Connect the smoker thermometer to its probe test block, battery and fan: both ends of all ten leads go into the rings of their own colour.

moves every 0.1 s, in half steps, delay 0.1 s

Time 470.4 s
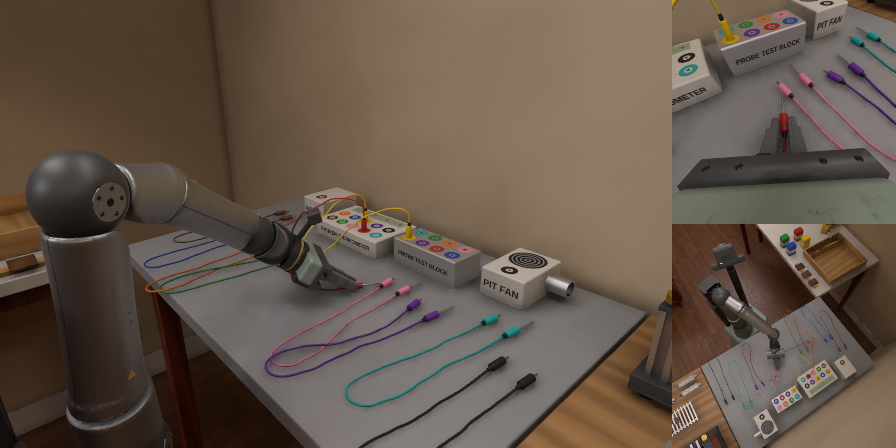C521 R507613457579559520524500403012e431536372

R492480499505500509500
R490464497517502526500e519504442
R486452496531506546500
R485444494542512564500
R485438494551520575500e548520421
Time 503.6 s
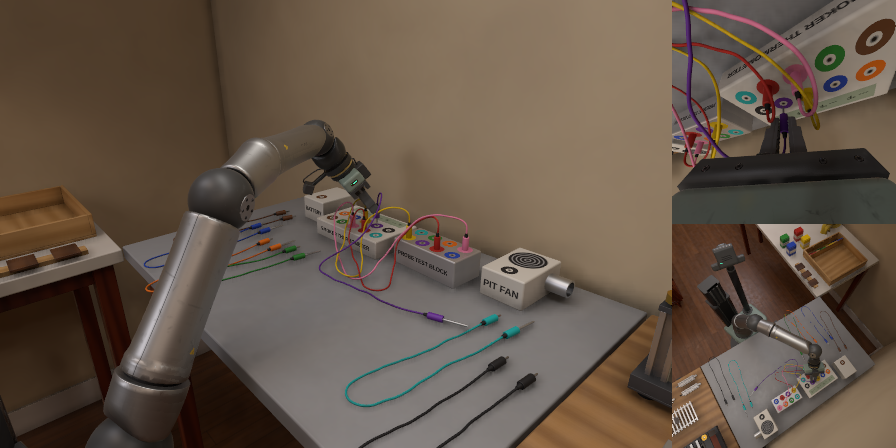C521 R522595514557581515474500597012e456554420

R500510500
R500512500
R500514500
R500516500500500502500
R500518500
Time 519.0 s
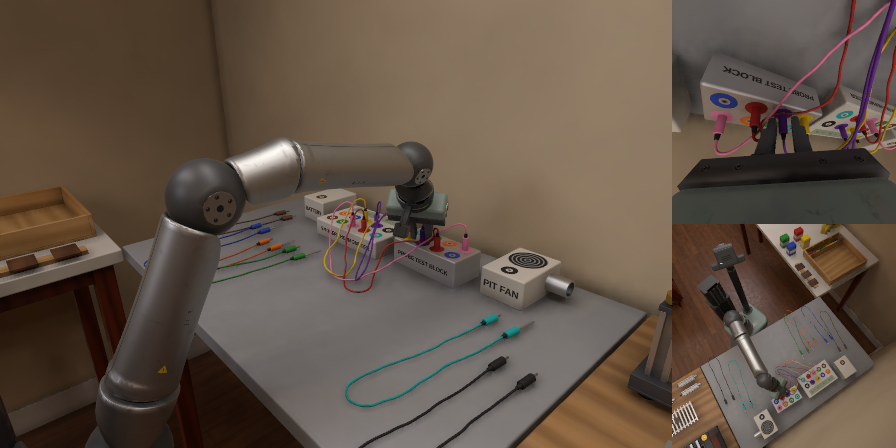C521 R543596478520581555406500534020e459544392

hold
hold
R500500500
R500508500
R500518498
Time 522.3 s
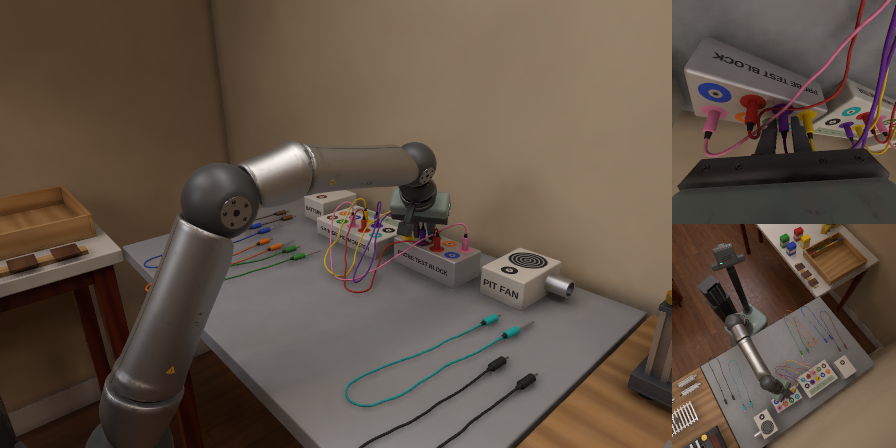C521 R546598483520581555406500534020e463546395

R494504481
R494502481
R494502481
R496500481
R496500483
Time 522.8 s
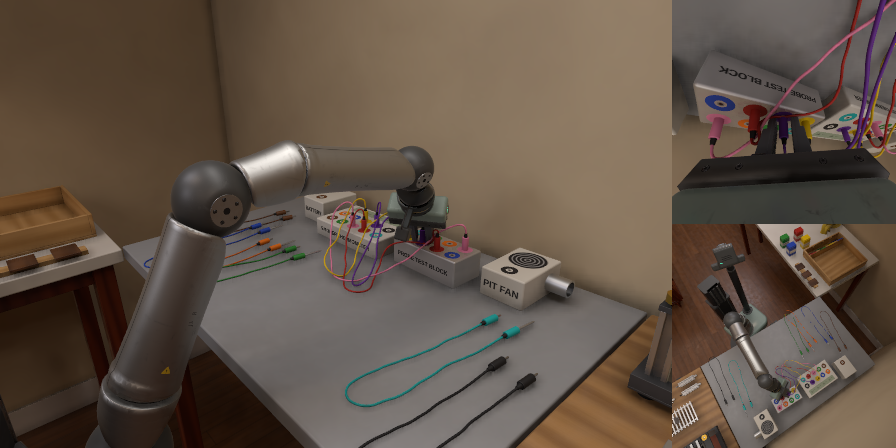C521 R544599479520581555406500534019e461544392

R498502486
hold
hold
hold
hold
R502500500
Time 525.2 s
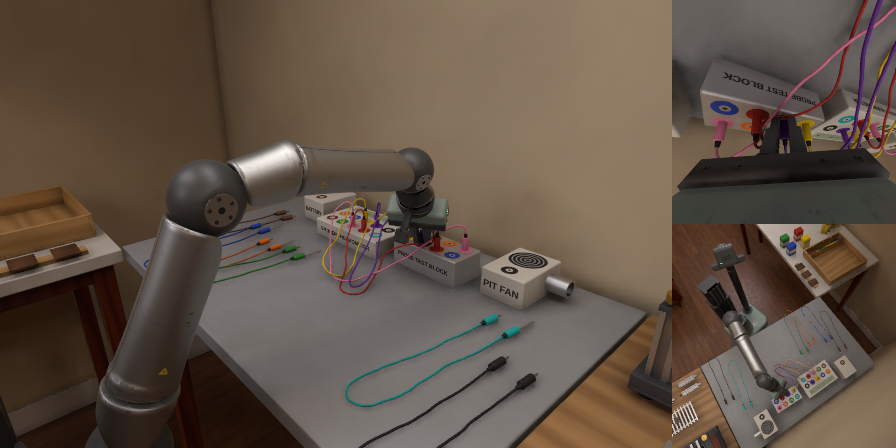C521 R544599478520581555406500534012e460544391

R500500500500500500506
R502498500
hold
hold
R500498500
R500496500500500500483
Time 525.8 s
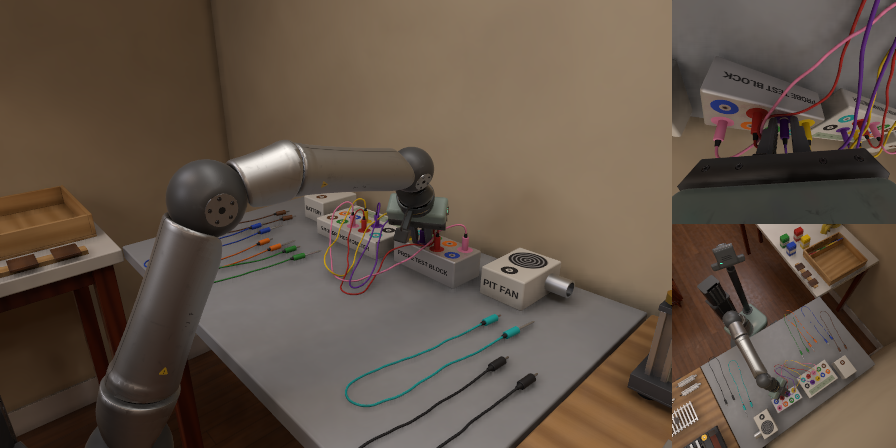C521 R544598478520581555406500534018e460544391

R500496500
R500498500
R500506498
R500516498
R500524498
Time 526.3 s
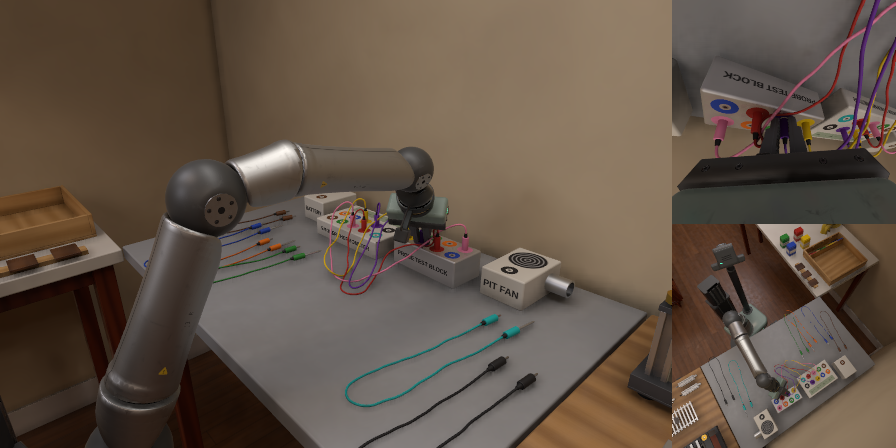C521 R544598478520581556406500534012e460544391

R500528498
R500526496
R500524498
R500514498
R500502500
R500500500
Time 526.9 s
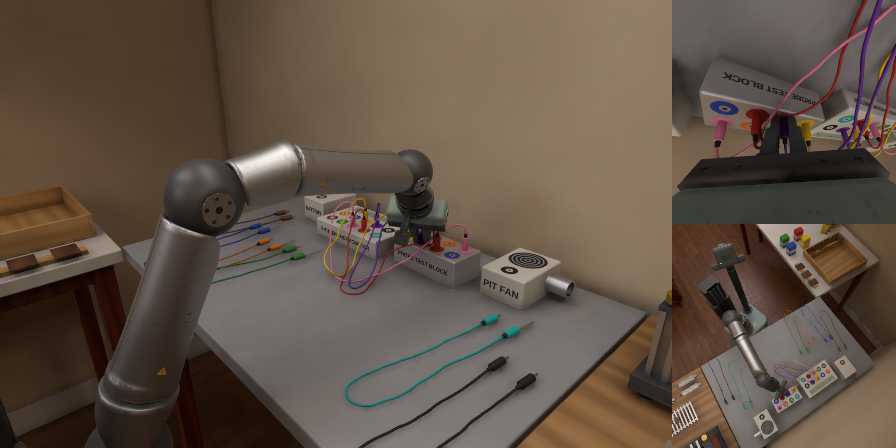C521 R544599478521580556406500534012e460544391

R500498500
hold
hold
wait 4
R500496500500500500510
R500496500500500500506
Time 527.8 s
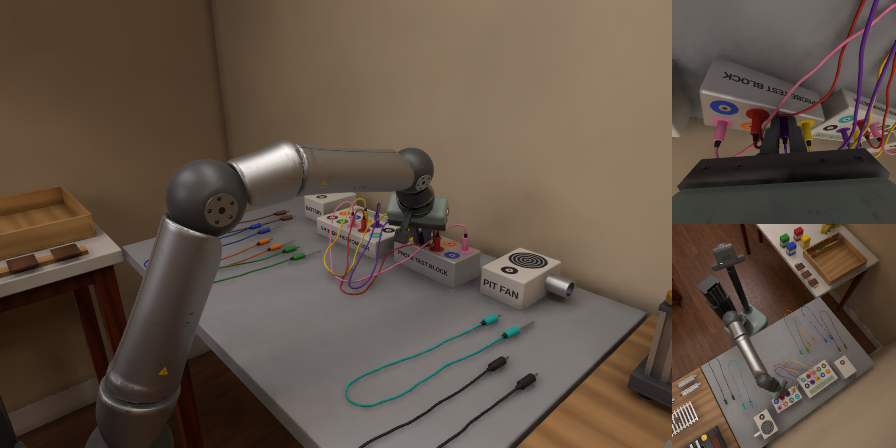C521 R544599478520581555406500534013e460544391

hold
R502502498
R499496496
R497486492
R494464481
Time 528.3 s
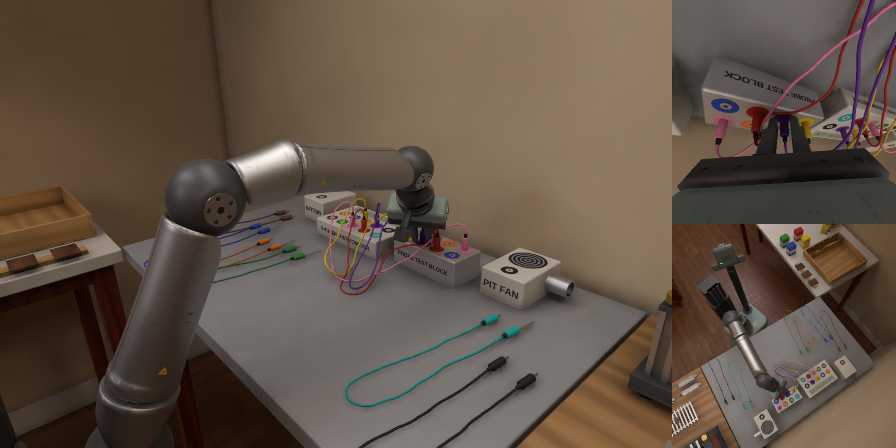C521 R544597477520581555406500534018e460544391

R490440468
R483420456500504502500
R479410445501512506500
R480414437510532517503
R482430437520562531500
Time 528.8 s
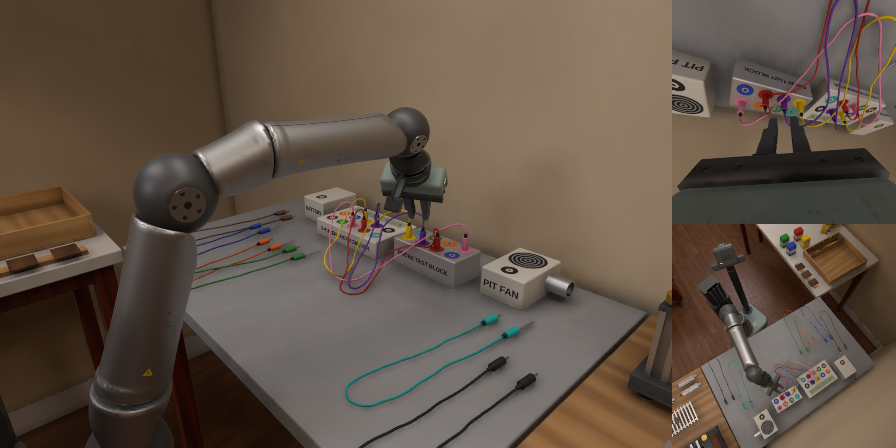C521 R539578466521581555409496541019e452540386

R489452442529578540500
R501472442537582541500
R513490441541582541505
R515496443545580542500
R519502446547578542500
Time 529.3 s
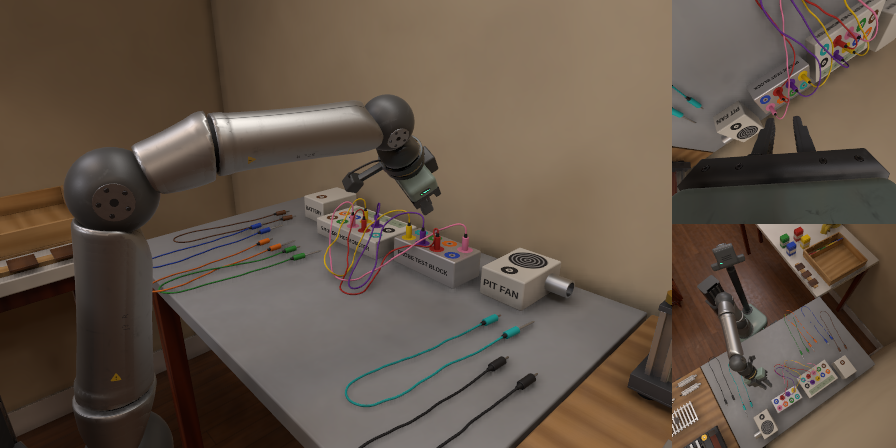C521 R539569450535572560467449580026e438537378

R523504446549576544500
R523508448549576546500
R524510451546574548500
R524512451546574550500
R526516451544574552500
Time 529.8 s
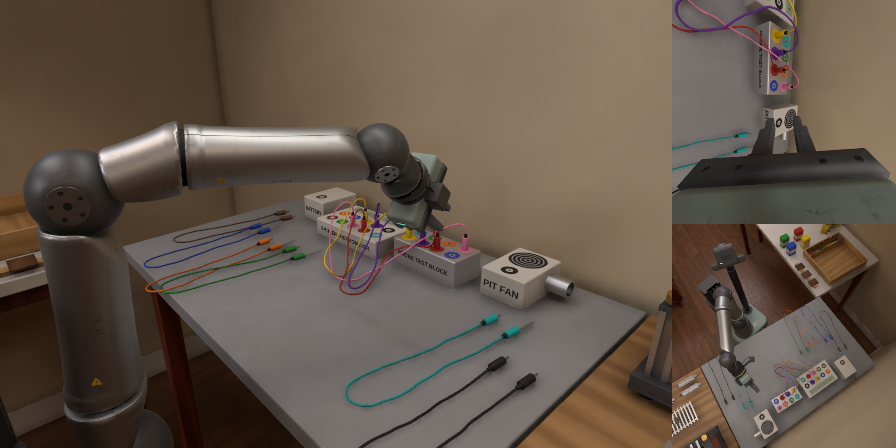C521 R545570435550563560546422543026e429536374

R526520451542576552500
R528526453540576553500
R526536457540576553500
R525546461542578550500
R522558472543578546500
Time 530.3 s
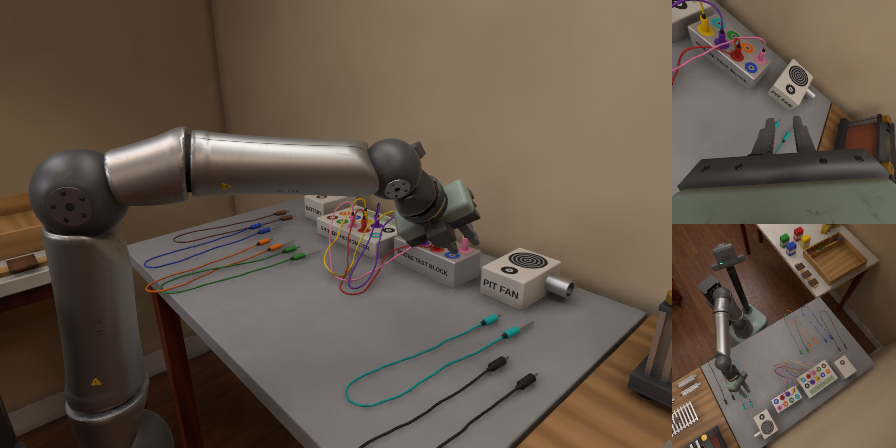C521 R552578423557568546582454466026e431536374

R520568482543578542500
R515574492540568533500
R512572500532552522500
R508560503519530512500
R506544503507512505500
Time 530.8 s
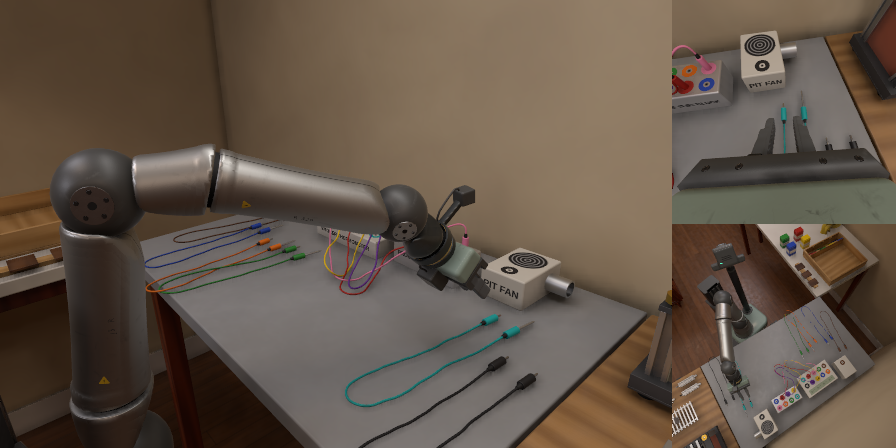C521 R557596419560572536553498415026e436536375

R502526500
hold
hold
hold
R505504505502500496500
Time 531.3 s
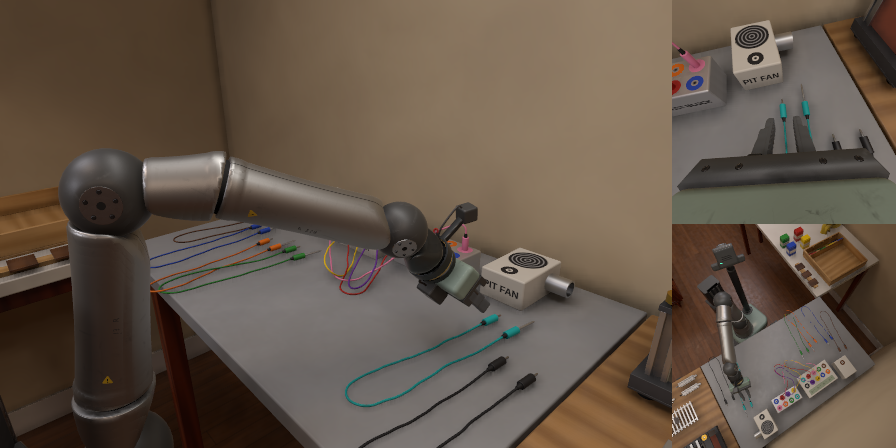C521 R557601420560572535551500414026e437536376

R511510509505498493500
R518520516510496487500
R526528519513494479500
R530538516508496483500
R527542513505500491500
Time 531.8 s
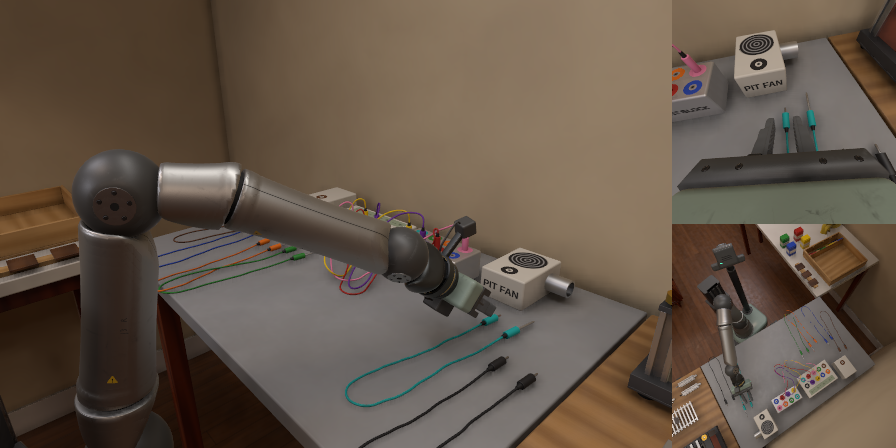C521 R562606423566561542553500416026e441537376

R515534510e531506494
R506522503500500498495e517504492
R502512500
R500508504500498500480
hold
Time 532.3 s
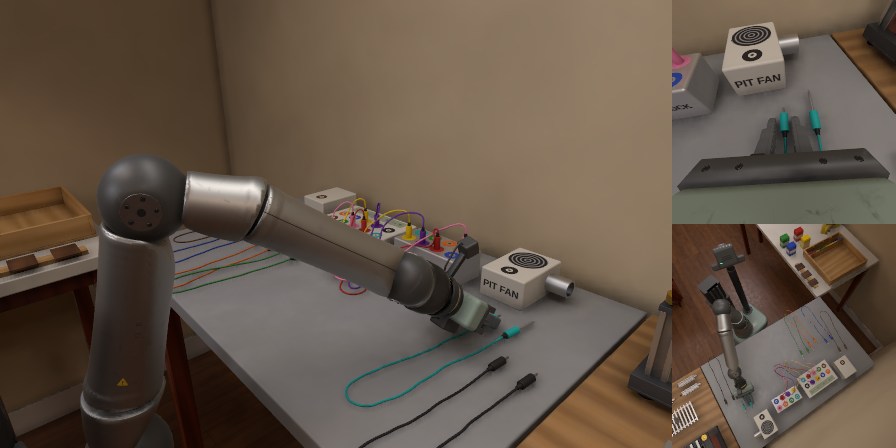C521 R565613425568559543554500416012e447538376

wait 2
R500502500
R496492500498500500500
R492482497494500501500
R489472495488498502500
R489470495479498503500
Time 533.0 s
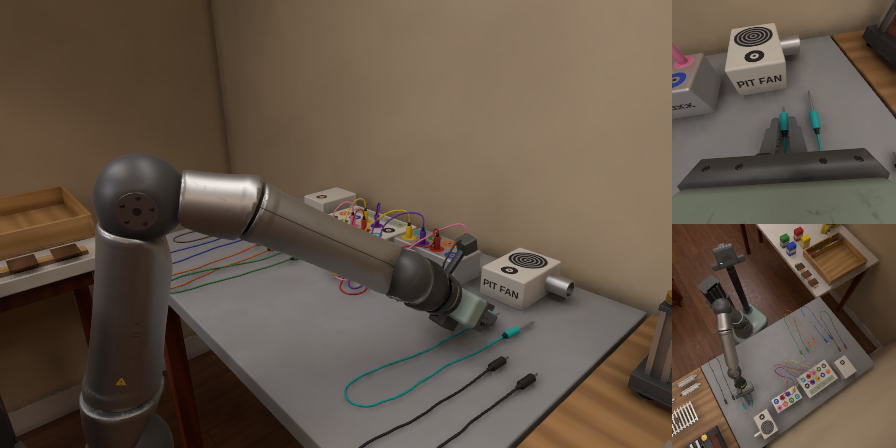C521 R564611425568560542554498416012e446538376

R489472495475498505500
R487472494473496505500
R474466495461488507500
R458458499444480509500
R448454500433472508500
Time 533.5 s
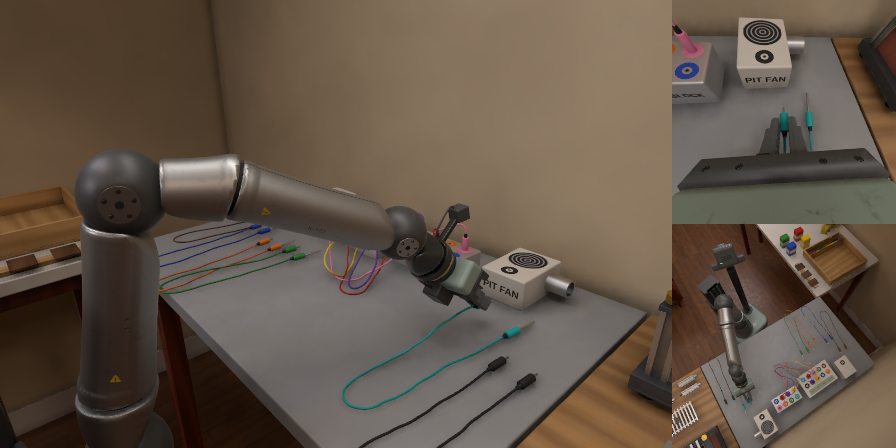C521 R559603424563572529559480422012e440537378

R437462506423460506500
R430472513419446506500
R427478519421436504500
R427480523425432505500
R428482529427430503500
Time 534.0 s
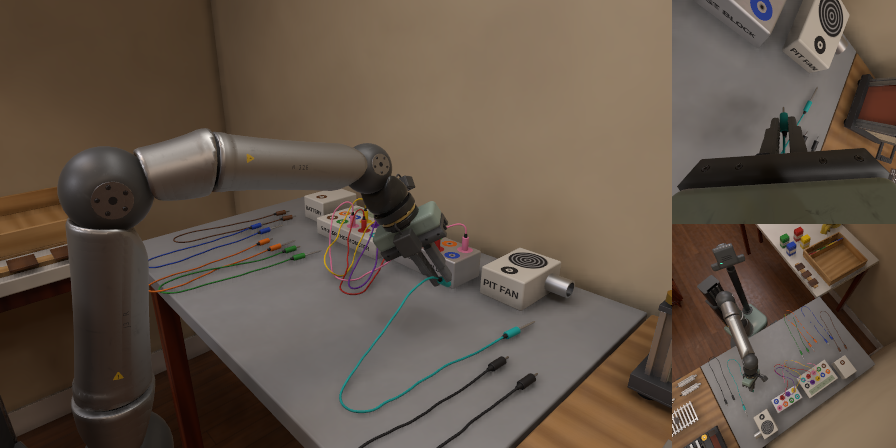C521 R542593426554584497582446481012e435536379

R431482536429426503500
R434478546433424504500
R436474561435426508500
R437466581440428513500
R443462600448430516500
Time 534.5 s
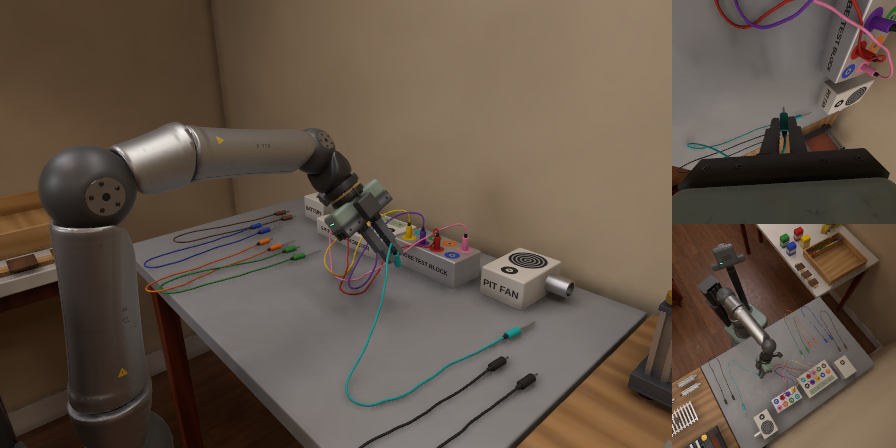C521 R523587438560578481565467568012e431536379

R456460611462432515500
R469464619476434513500
R485470621487436510500e526510548
R501478625493446505500e531516558
R518486627500468502500
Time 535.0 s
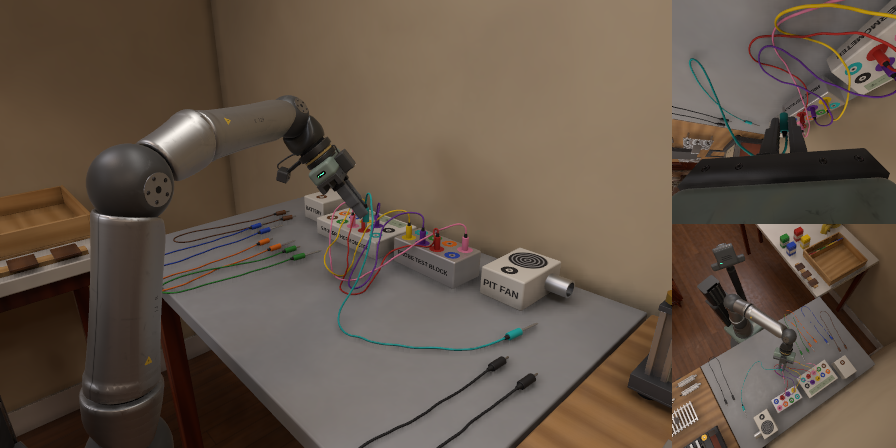C521 R513577468559581494511500599012e438538391

R533502621
R535532607
R528558582
R515576542
R505576511
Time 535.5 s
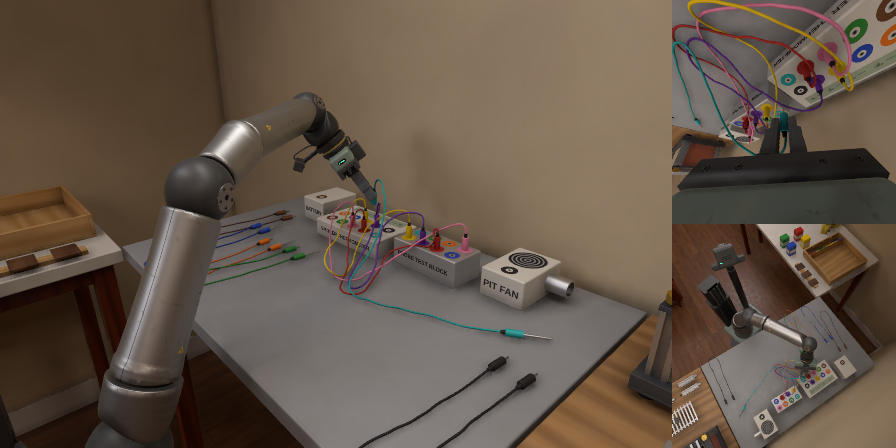C521 R519582498558581502497500600012e451549415

R500558498
R500536498
R500514498
hold
hold
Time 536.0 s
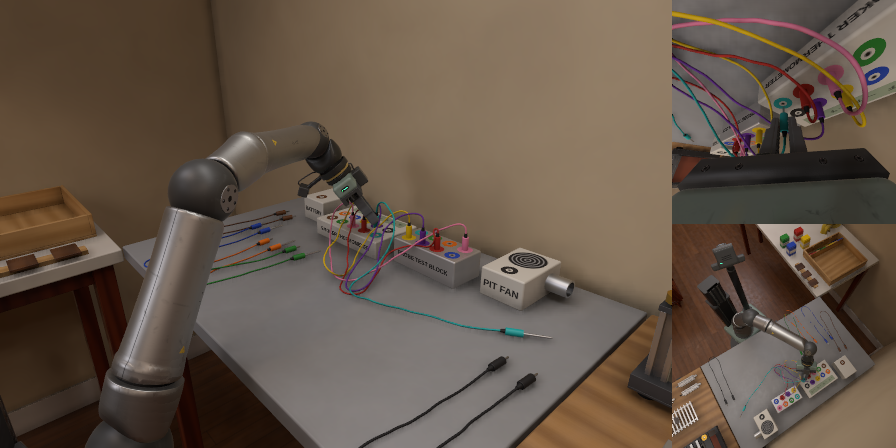C521 R520595499558581502497500600012e451549415

hold
R498504500
R498508500
R498512500
R500514498
R500514500
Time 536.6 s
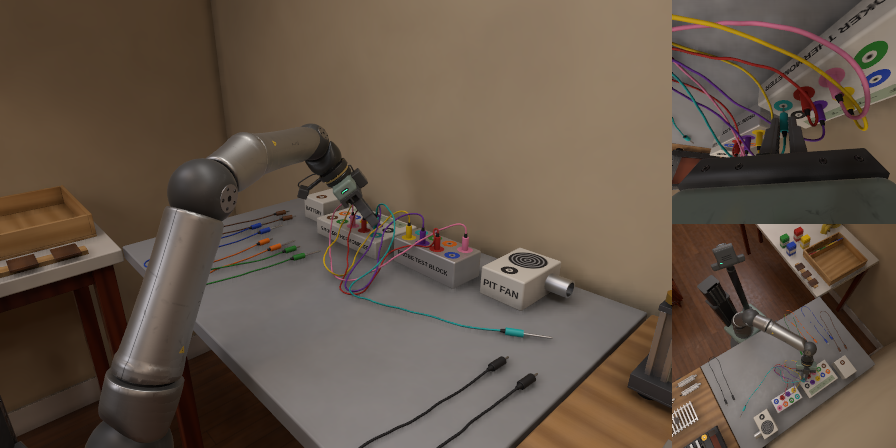C521 R520596499558581502497500600012e451549414

R500518500
R500526500
R502530500498500504500
R502530498497500506500
R504532499
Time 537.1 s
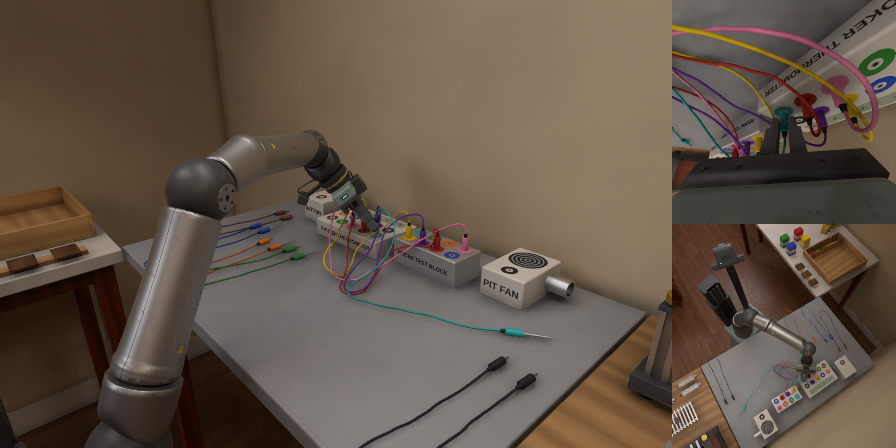C521 R520599499559581503497499600012e451549414

hold
R502524498
R502514498498502504500
R500504498498502502500
R500502498
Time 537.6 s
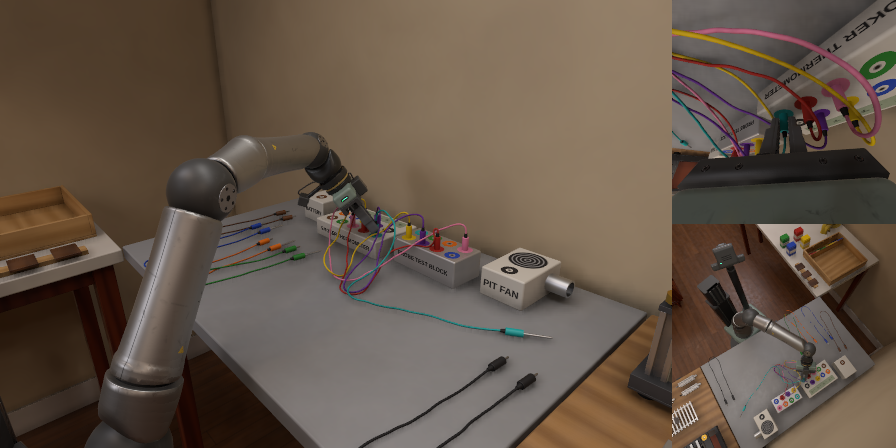C521 R520600499559581502497499600012e451549414

hold
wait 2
R500502498498500502510
R500502498498500502507
R500502498500500500500
hold
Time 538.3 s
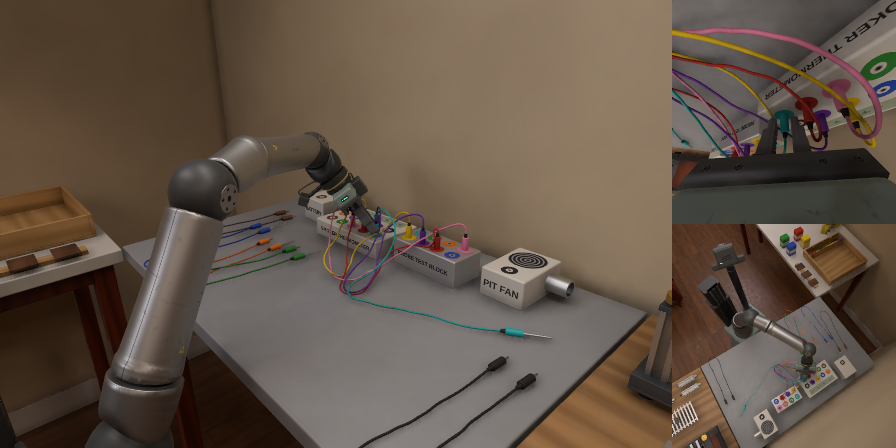C521 R520600499558581502497500600019e451549415

R498494500
R492484501
R480464500
R468442498
R454422498498498500500
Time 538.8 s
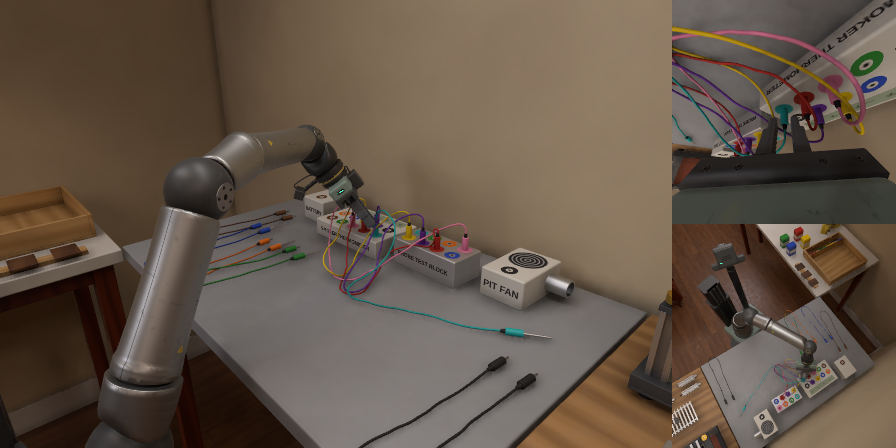C521 R517595499559581502497500600019e450548414

R438406498494494499500
R444408481484482498504
R468424448468464498500
R508448418454448496503
R545474399446438497500
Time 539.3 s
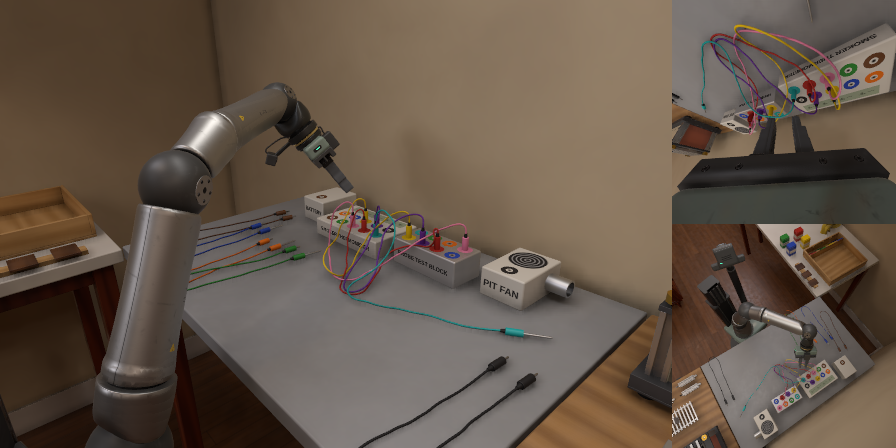C521 R505572491560580500477517596026e444545409

R570494394440434499500
R578500393436430498500
R577504397434426500500
R577504401431426501500
R576506405429428503500
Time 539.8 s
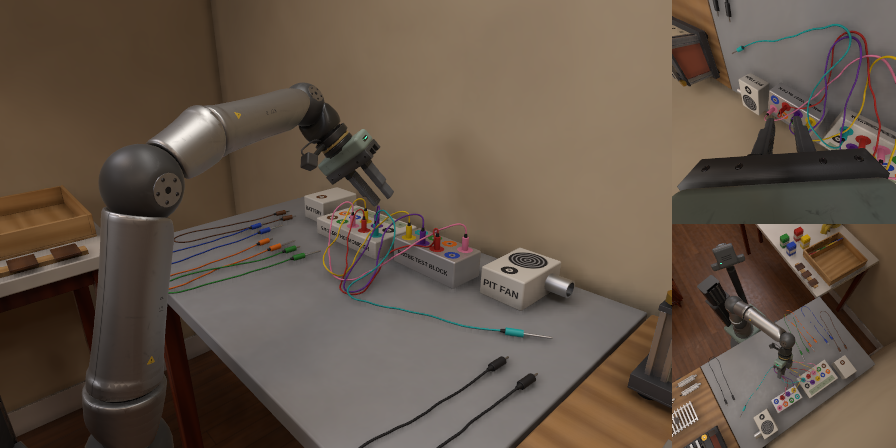C521 R524571462563577494430560538026e440539391

R576510407429430505500
R578512405429430507500
R578516407429430507500
R580524407428430509500
R580534409430434511500
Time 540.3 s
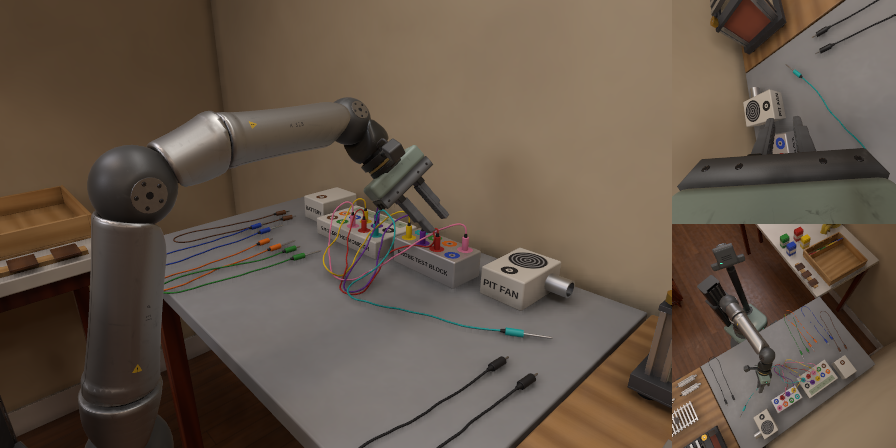C521 R546574436565574485431550448026e440537385

R573552418436440512500
R558574437444446511500
R541586459455458508500
R525586481469472506500
R513568496483486504500e522506501
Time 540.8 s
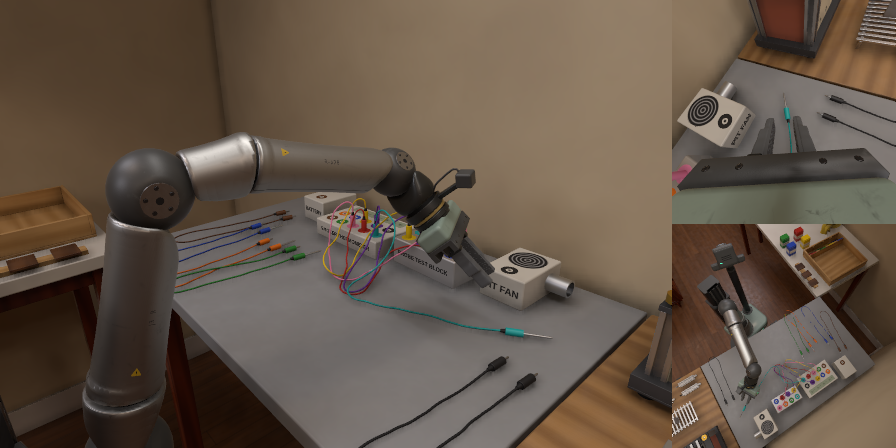C521 R562593419566572479465505406026e446538384

R506546497494494501500
R502526498
hold
hold
R500500500
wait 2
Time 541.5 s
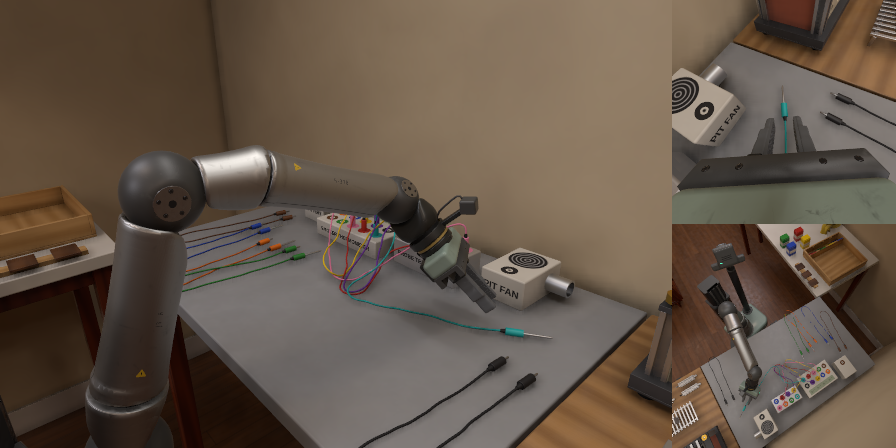C521 R563601419567572479469500405026e449539384

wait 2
R502502500
hold
R500500500
hold
R500500500
R506504499498500498500
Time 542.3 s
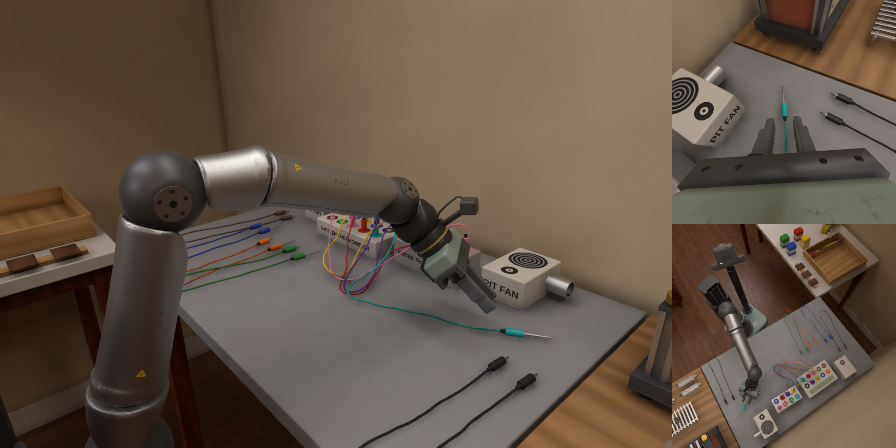C521 R563602419567572479469500405026e449539384

R513510496497500492500
R523520491496500483500
R532526488493498477500
R535536490494498481500
R531540494497498490500
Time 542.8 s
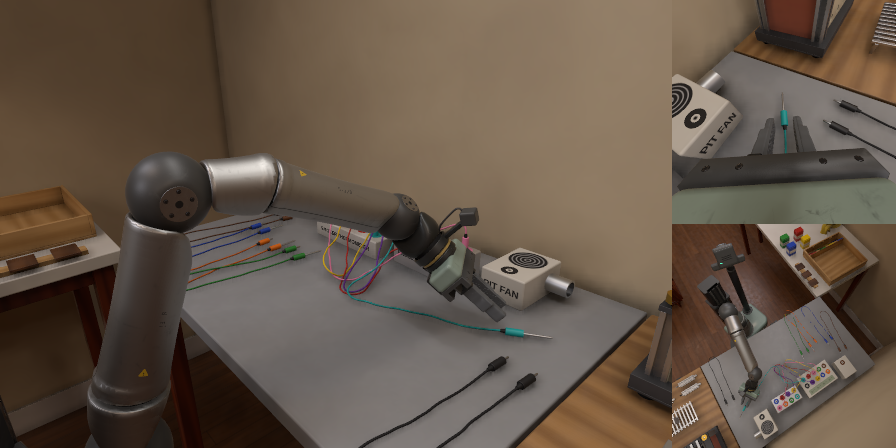C521 R568605417574563477470500405026e451540386

R521532495
R508522497498500498495
R502512498
R500508500500500500474
hold
